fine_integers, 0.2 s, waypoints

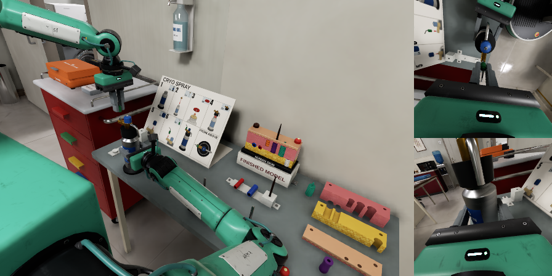R 538 225 98, 26 96 -9, 97 -26 0, 61. L 539 258 254, 0 0 -100, -100 10 0, 13. Base. Camera 49 -330 591, 76 37 -53, 47 -88 7
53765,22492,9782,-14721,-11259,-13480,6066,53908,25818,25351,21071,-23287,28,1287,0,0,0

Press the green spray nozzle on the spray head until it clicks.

53847,22482,9770,-14768,-11284,-13346,5067,53916,25884,25039,21072,-23285,26,0,1,37,1
